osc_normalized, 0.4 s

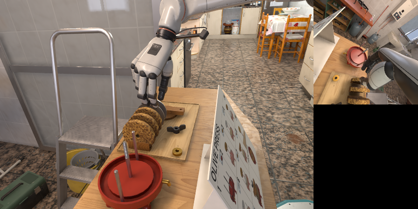R 754 215 241, 11 -8 -99, 22 97 -6, 24, tips 22 44 176, 34 89 178, 9 89 178, -14 57 94, -30 55 85. Base. Camera 481 781 555, 39 -79 -47, -91 -40 -7

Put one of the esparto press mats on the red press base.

[0.231, -0.002, -0.329, -0.024, -0.461, 0.408, 0.63, 0.000, 0.000, 0.000, 0.000, 0.000, 0.000, 0.000, 0.000, 0.000, 0.000, 0.000, 0.000, 0.000, 0.000, 0.000, 0.000, 0.000, 0.000]
